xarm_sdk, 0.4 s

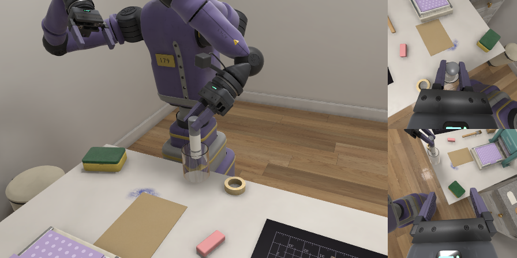R 327 -71 285, 40 66 -64, 92 -32 25, 68. L 371 206 145, 68 -45 -58, -54 -84 0, 24. Camera 884 492 459, -76 -42 -49, -46 89 -6
right.set_servo_cartesian([327.3, -70.8, 284.6, 158.5, -46.9, 87.0])
right.set_gripper_position(850)
left.set_servo_cartesian([370.6, 205.5, 144.9, 179.8, -54.8, -32.9])
left.set_gripper_position(296)

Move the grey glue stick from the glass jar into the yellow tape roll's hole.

right.set_servo_cartesian([327.1, -71.5, 284.7, 158.4, -46.9, 87.1])
left.set_servo_cartesian([375.8, 260.7, 184.4, 179.8, -55.0, -27.8])
left.set_gripper_position(0)
